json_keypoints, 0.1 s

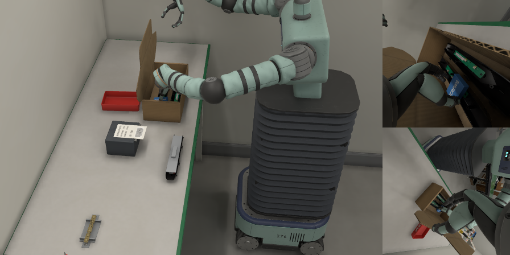R 591 -212 263, 60 42 -68, -79 41 -45, 51, tips 13 8 105, 18 72 106, 4 72 105. L 589 67 50, 28 0 -96, 0 100 0, 50, tips 13 -7 105, 17 -70 105, 4 -70 105. Base. Camera 280 1711 1270, 8 -76 -64, -99 -11 0
{"right": {"points": [518.1, -262.9, 343.8, 618.9, -226.9, 278.8, 562.3, -197.5, 246.6], "thumb": [12.9, 7.6, 104.5], "index": [17.7, 71.7, 105.6], "middle": [3.5, 71.7, 105.3]}, "left": {"points": [555.7, 66.7, 165.5, 589.1, 101.8, 50.3, 589.0, 32.0, 50.2], "thumb": [13.4, -7.4, 104.5], "index": [17.5, -69.7, 105.4], "middle": [4.0, -70.0, 105.0]}, "base": [0.0, 0.0, 0.000]}

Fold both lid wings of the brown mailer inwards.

{"right": {"points": [518.2, -262.8, 344.0, 619.1, -226.9, 278.9, 562.2, -197.5, 246.5], "thumb": [13.0, 7.3, 104.5], "index": [17.7, 71.8, 105.6]}, "left": {"points": [554.4, 66.7, 180.8, 588.8, 101.8, 65.9, 588.6, 32.2, 65.7], "thumb": [12.8, -8.1, 104.5], "index": [18.0, -69.9, 105.4], "middle": [3.0, -69.9, 105.0]}, "base": [0.0, -0.1, 0.000]}
